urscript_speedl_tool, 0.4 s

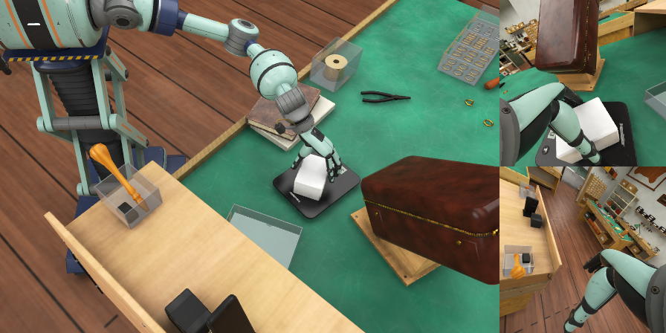R -507 589 631, 0 100 0, 6 0 -100, 96, tips 15 -12 123, 21 106 124, 4 106 125, -13 107 122. L 187 948 688, -8 97 -21, -93 0 36, 96, tips 15 9 124, 21 -103 125, 4 -102 125, -13 -102 122. Camera 1895, 1 80 60, 100 -1 0

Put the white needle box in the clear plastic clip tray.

speedl(in_tool([0.000, 0.000, 0.000, 0.00, 0.00, 0.00]), a=5) # right
rq_move(0) # right
set_thumb([0.000, 0.000, 0.000]) # right
set_index([0.000, 0.000, 0.000]) # right
set_middle([0.000, 0.000, 0.000]) # right
set_ring([0.000, 0.000, 0.000]) # right
speedl(in_tool([0.015, 0.001, -0.079, 0.01, -0.31, -0.01]), a=5) # left
rq_move(0) # left
set_thumb([0.000, 0.000, 0.000]) # left
set_index([0.000, 0.000, 0.000]) # left
set_middle([0.000, 0.000, 0.000]) # left
set_ring([0.000, 0.000, 0.000]) # left
